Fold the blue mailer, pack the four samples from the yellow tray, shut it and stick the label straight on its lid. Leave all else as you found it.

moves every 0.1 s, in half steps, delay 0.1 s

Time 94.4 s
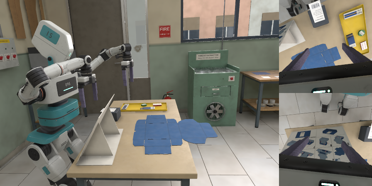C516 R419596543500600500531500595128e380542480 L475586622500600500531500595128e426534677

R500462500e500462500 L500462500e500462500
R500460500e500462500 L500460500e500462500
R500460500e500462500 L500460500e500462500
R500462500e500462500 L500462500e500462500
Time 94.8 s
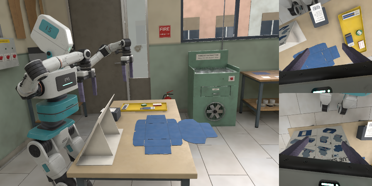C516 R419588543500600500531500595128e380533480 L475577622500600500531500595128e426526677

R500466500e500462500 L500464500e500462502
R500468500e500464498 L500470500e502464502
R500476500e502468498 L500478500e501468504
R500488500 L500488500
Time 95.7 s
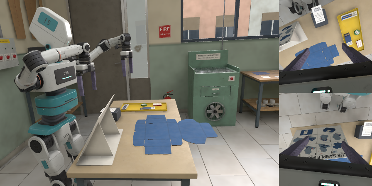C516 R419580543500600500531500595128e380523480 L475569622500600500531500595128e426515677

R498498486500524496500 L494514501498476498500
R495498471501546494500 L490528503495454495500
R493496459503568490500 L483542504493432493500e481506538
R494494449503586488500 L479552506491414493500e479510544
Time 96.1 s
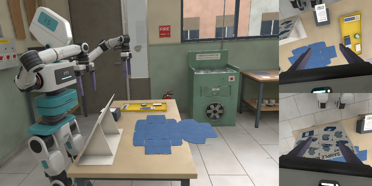C516 R418580540502600500547499588094e377523477 L474572622502600498513501599096e425516680

R493494445505592489500 L477556505489408495500e484528548
R493496445507592489500 L479558507484408496500e486538549
R495496445509592489500 L479558507482408496500e488544547
R493494445512592487500 L477556505482406498500
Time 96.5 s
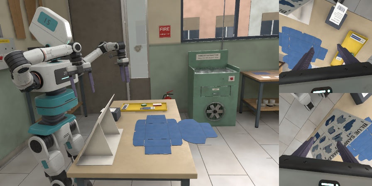C516 R417579529511599500591490540090e364521469 L469585623509599494450510586090e421521690

R493494445514592488500 L477556505480408500500e487544539
R493494445518592488500e437512474 L479556506480408500500e487546539
R495494445520590488500e436514476 L479556506478408501500
R493494445520590488500 L477556505475410503500e484548534
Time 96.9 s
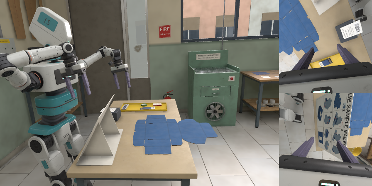C516 R415577517521598500594480471090e351524463 L465597625517598489407520532090e419531699

R493496445522590489500 L477556505473410503500
R493496445524590487500 L479558507471410505500
R493496445526588487500 L479556506469410506500
R492494447528586487500 L477554505469414506500
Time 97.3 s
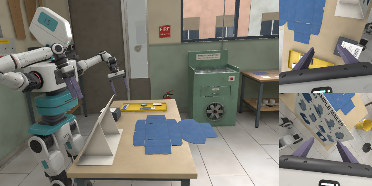C516 R414577506528596499559482421090e338530458 L460608626524596484406519472090e414541706

R493494455524574489500 L481548506473426507500
R496496465519556492500 L485536504479444506500
R498498480511530495500 L494520503488468503500
hold
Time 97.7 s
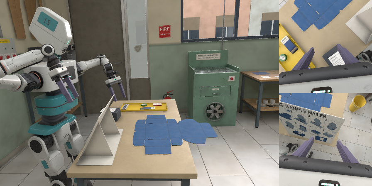C516 R412575495537593498499499400090e329537455 L456620627531593480441502419090e410548711

L500500500
hold
hold
B500500503
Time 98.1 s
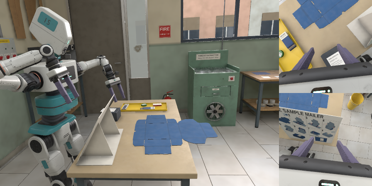C516 R412575494538593498495500400090e328538455 L456620627532593480446500416090e409549711

B500500508
B500500514
B500500521
R502500500 B500500527
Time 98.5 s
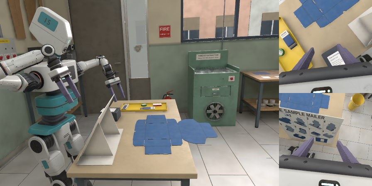C516 R414575495538593499497500400090e331537455 L455620630532593481447500415090e407549713

L498500502 B500500532
B500500537
B500500543
R500500502 B500500548
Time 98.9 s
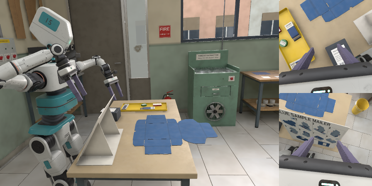C516 R423575503538593503507500400090e344537455 L450620641534593484456500410090e395549719

B500500552
B500500557
L500500502 B500500562
B500500566
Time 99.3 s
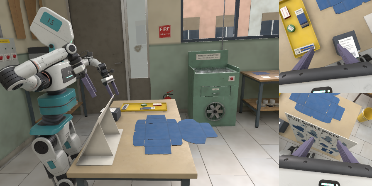C516 R436575518537593508523500403090e366537458 L441620657536593489470500405090e374549726

B500500569
B500500572
L500500500500498500500 B500500575
B500500578
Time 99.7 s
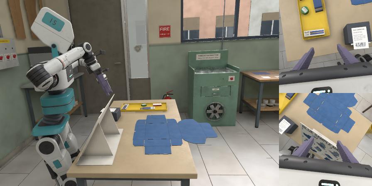C516 R449575540534593516542500409090e393537466 L425620678537593497491500400090e345549730

R502500502 B500500581
B500500582
R500500500 B500500583
B500500584
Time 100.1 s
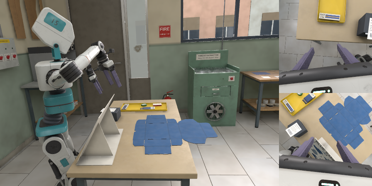C516 R459575568529593524563500422090e422537483 L402620696537593506516500401090e311549728

B500500585
B500500586
B500500585
B500500584
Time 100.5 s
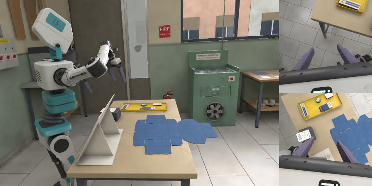C516 R461575600522593530581500441090e447537508 L373620709534593515541500409090e277549716

B500500583
B500500581
B500500579
B500500577
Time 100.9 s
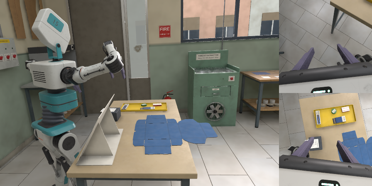C516 R456575627515593534592500461090e465537538 L346620713530593523560500420090e248549696

B500500574
B500500571
B500500567
B500500564
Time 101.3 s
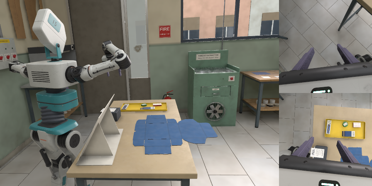C516 R443575655506593537599500485090e473537568 L315620711523593530578500438090e226549673

B500500559
B500500555
B500500550
L502500500 B500500545
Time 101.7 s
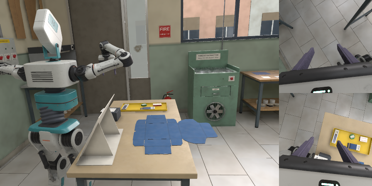C516 R430575673499593537600500504090e475537593 L293620705518593533588500453090e213549651

R500500498 B500500540
R502500498 B500500535
B500500529
B500500523
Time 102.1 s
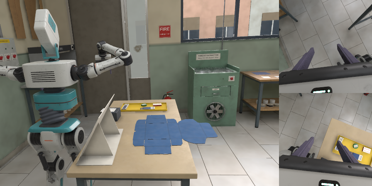C516 R419575684494593537599500516090e474537610 L280620698513593535594500465090e207549635

B500500517
R502500498 L502500500500502500500 B500500511
B500500505
B503500503
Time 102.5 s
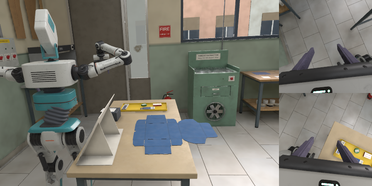C516 R414575688492593537598500522090e473537617 L274620695511593536595500469090e205549628

B510500504
B519500507
B529500510
B538500513
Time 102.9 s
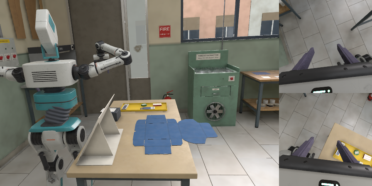C516 R413575693491593537597500523090e473538623 L273620698511593536596500471090e205549630

B545501515
B551501518
R498500502 B557501520
Re498492498 B562501522
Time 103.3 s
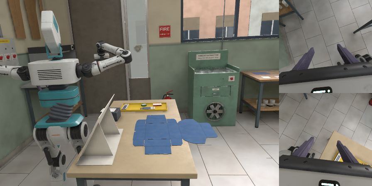C516 R409575715490593536596500527090e472538648 L269620713509593537597500475090e203549643

B566502523
B568502524
B569501524
B568501524
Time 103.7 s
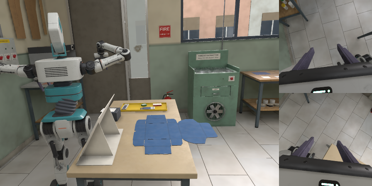C516 R400575748487593535594500534090e468537685 L260620737507593537598500482090e200549662

L500500500 B567502524
B564502523
B561501521
B556501519
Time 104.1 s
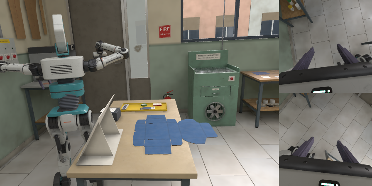C516 R389575782485593534591500541090e461537723 L250620760504593537599500489090e196549681

B550501518
B542501515
B534500512
B526500509
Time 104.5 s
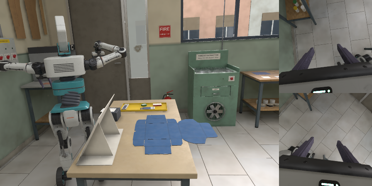C516 R379576807483593533589500546090e454537752 L242621778502593537600500494090e192549695

B518500506
B509500503
B504500499
B505500493
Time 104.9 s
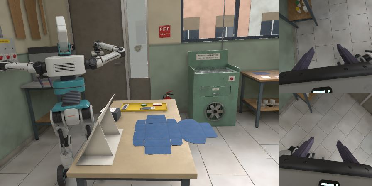C516 R375576816482593533588500547090e451537763 L238621784501593537600500496090e190549701

B512500486
B519500479
R501502504498502500500 L501502504 B525499473
B530499467
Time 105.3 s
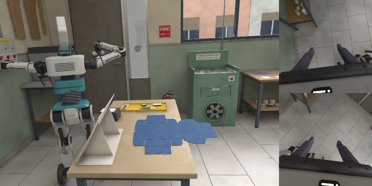C516 R378575818484593534590500544090e452537762 L240620792503593538600500492090e189549711

R502500500500500500500 B536499461
L500500502 B541498455
B546498450
L502500502 B550498445
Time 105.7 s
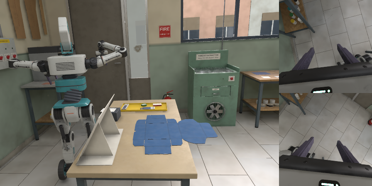C516 R389575826488593536594500533090e456537763 L249620816507593537598500481090e189549742

B554497440
R500502500 B558496436
R502502500 B561496432
B564496428
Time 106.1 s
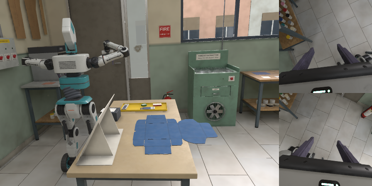C516 R407575837494593537599500515090e462537762 L268620852514593535593500464090e195549790

B567495425
B569495423
B571495421
L502500500 B572495420
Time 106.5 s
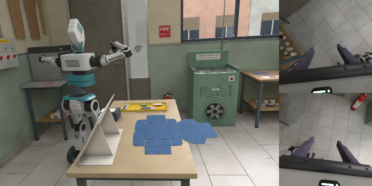C516 R428575844502593538600500496090e468537759 L295620886520593532584500446090e215549847

B573494419
B573494419
B573494419
B572495419
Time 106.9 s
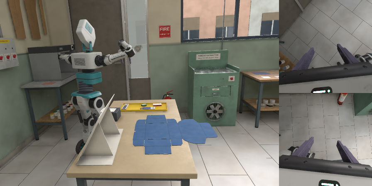C516 R457575847511593536596500472090e475537755 L338621921527593526569500427090e251549902

R500500498 B571495421
B569495423
B567495425
B564496428
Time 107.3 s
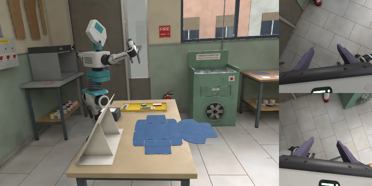C516 R488575842520593532585500447090e480537750 L393621945533593517546500411090e298549946

B561496432
B558497436
B555497439
B550497444
